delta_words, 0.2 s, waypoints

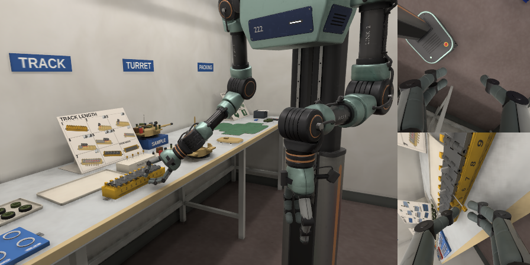R -208 394 1078, -78 63 0, 63 78 1, 14, tips 0 -16 146, 12 15 147, -12 14 146. L 218 338 585, 4 100 2, -6 2 -100, 62, tips 0 40 146, 12 -39 147, -12 -39 147. Base. Camera 441, 0 20 98, 100 3 0

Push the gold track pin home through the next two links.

R right 12 up 1 near 12 tipaway 9 ccw 7 open 1t500500500i500500500m500501500 L left 1 cw 1 close 1t500500500i500501500m500500499 B500500500
